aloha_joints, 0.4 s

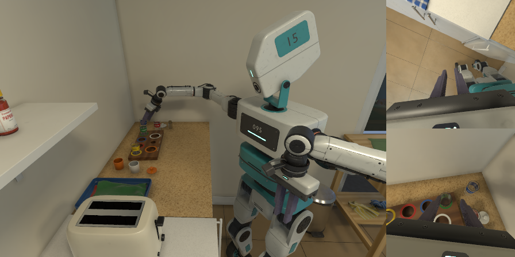R joints 90 100 -87 79 71 -65 34, 374 -788 123, 34 -43 -84, -79 -62 0, 62. L joints 145 68 -118 134 -60 95 -119, 289 269 198, 0 0 -100, -1 -100 0, 24. Torso joints 397. Base. Camera 740 542 729, -43 -78 -45, -87 49 -3
[2.525, 1.195, -2.058, 2.335, -1.053, 1.655, -2.072, 0.19, 1.568, 1.748, -1.510, 1.379, 1.245, -1.133, 0.598, 0.48, 0.397, 0.000, 0.000, 0.000]

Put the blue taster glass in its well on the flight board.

[2.525, 1.194, -2.058, 2.334, -1.053, 1.655, -2.072, 0.19, 1.534, 1.752, -1.523, 1.270, 1.172, -1.029, 0.682, 0.51, 0.397, 0.000, 0.000, 0.000]
